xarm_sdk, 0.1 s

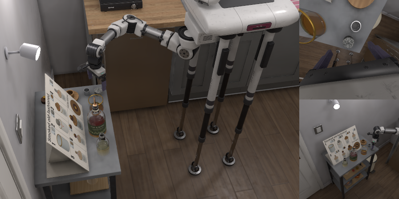R 770 46 83, -1 0 -100, 46 -89 0, 110. Base. Camera 941 1514 1488, -21 -66 -72, -96 27 4
arm.set_servo_cartesian([769.6, 46.3, 83.4, -179.9, 0.3, 27.2])
arm.set_gripper_position(850)
base.move(0.0, 0.0, 0.0)

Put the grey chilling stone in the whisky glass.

arm.set_servo_cartesian([769.1, 46.6, 69.6, -179.9, 0.3, 27.1])
arm.set_gripper_position(541)
base.move(0.1, 0.0, 0.0)
